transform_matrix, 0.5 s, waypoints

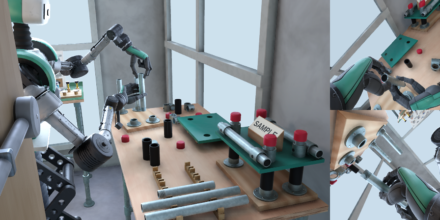R 480 192 182, 97 23 8, -22 97 -5, 17, tips 15 30 124, 22 62 125, 4 62 126, -13 63 122, -27 59 109. L 477 191 270, 0 0 -100, -96 26 0, 19, tips 15 -29 124, 24 -63 126, 6 -62 125, -10 -40 61, -21 -40 56. Base. Camera 183 -1182 566, 27 91 -32, 96 -29 -3
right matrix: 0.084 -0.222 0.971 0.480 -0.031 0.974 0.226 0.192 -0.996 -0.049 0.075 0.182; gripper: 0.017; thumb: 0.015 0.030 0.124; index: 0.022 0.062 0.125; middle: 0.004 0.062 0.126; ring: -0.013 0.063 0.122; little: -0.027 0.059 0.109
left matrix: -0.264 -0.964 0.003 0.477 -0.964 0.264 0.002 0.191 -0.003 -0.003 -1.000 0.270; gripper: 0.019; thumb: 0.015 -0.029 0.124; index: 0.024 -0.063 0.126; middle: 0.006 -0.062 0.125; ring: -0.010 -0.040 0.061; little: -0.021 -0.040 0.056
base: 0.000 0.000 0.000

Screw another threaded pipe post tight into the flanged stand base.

right matrix: 0.081 -0.222 0.972 0.480 -0.029 0.974 0.225 0.191 -0.996 -0.047 0.073 0.183; gripper: 0.021; thumb: 0.015 0.028 0.124; index: 0.022 0.065 0.125; middle: 0.004 0.065 0.126; ring: -0.013 0.066 0.122; little: -0.028 0.062 0.109
left matrix: -0.264 -0.965 0.003 0.476 -0.965 0.264 0.003 0.191 -0.004 -0.002 -1.000 0.270; gripper: 0.004; thumb: 0.017 -0.046 0.119; index: 0.022 -0.054 0.122; middle: 0.005 -0.052 0.121; ring: -0.010 -0.042 0.056; little: -0.022 -0.041 0.051
